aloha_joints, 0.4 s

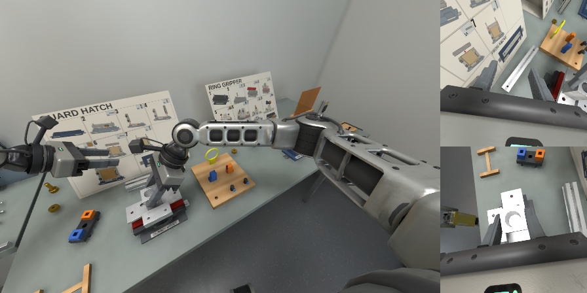R joints 75 18 -86 95 97 -57 144, 377 111 127, -18 62 -77, 96 27 0, 40. L joints 93 70 -106 103 -60 30 -41, 514 229 169, 48 -63 -61, -79 -61 0, 58. Torso joints 408. Base. Head -15 41. Camera 122 -21 490, 73 -19 -66, -25 -97 0
[1.618, 1.230, -1.849, 1.804, -1.046, 0.520, -0.710, 0.53, 1.301, 0.311, -1.492, 1.665, 1.696, -0.991, 2.522, 0.36, 0.408, 0.000, 0.000, 0.000, -0.254, 0.717]

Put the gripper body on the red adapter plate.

[1.619, 1.231, -1.849, 1.805, -1.047, 0.519, -0.709, 0.53, 1.276, 0.314, -1.497, 1.659, 1.690, -0.974, 2.503, 0.27, 0.409, 0.000, 0.000, 0.000, -0.252, 0.717]
